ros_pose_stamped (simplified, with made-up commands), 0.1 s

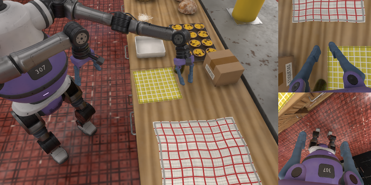R 437 88 234, 0 0 -100, 0 -100 0, 100. L 746 420 129, 47 -27 -84, -49 -87 0, 26. Camera 986 -233 871, -39 48 -79, 77 64 0
right_pose: {position: {x: 0.4367, y: 0.0875, z: 0.2337}, orientation: {x: -1.000, y: 0.000, z: 0.000, w: 0.000}}
right_gripper: {position: 0.1000}
left_pose: {position: {x: 0.7458, y: 0.4196, z: 0.1289}, orientation: {x: 0.928, y: -0.244, z: 0.270, w: 0.074}}
left_gripper: {position: 0.0260}

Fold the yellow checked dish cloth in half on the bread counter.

right_pose: {position: {x: 0.4365, y: 0.0876, z: 0.2338}, orientation: {x: -1.000, y: 0.000, z: 0.000, w: 0.000}}
left_pose: {position: {x: 0.7459, y: 0.4200, z: 0.1293}, orientation: {x: 0.928, y: -0.242, z: 0.272, w: 0.072}}
